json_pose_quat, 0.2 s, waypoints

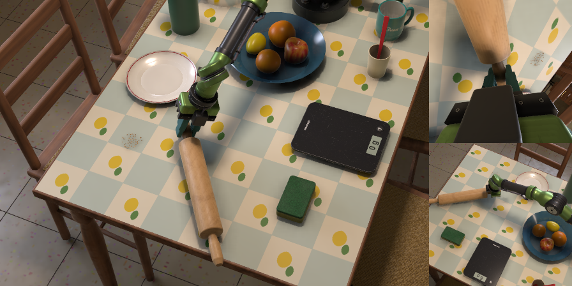R 618 -155 792, 17 -33 -93, 53 -76 37, 24. Camera 1575 419 2180, -54 -28 -79, -40 91 -5
{"arm": {"position": [0.618, -0.155, 0.792], "rotation": [0.186, 0.939, 0.289, 0.036], "gripper": 0.024}}

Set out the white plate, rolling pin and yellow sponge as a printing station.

{"arm": {"position": [0.606, -0.162, 0.793], "rotation": [0.149, 0.964, 0.220, 0.017], "gripper": 0.000}}
